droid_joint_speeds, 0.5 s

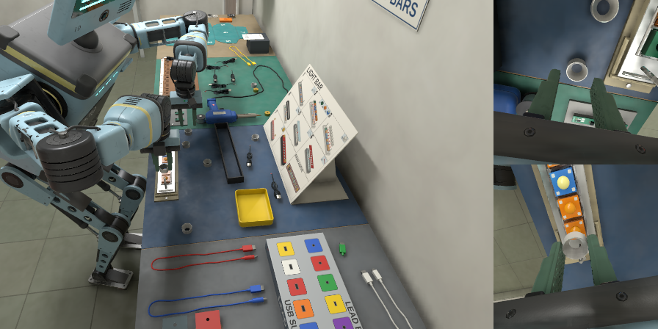R joints 142 43 -107 132 -83 78 -20, 384 -162 83, 0 0 -100, 96 27 -1, 27. L joints 129 37 -100 128 -90 82 17, 387 124 53, -1 0 -100, -96 -27 1, 36. Torso joints 305. Base. Camera 692 -895 770, -6 75 -66, 99 11 4

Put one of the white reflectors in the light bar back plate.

[-0.13, -0.02, -0.08, 0.00, -0.19, -0.07, 0.04, 0.79, -0.13, -0.01, -0.08, -0.01, -0.18, -0.06, 0.03, 0.67, 0.000, 0.000, 0.000, 0.000]
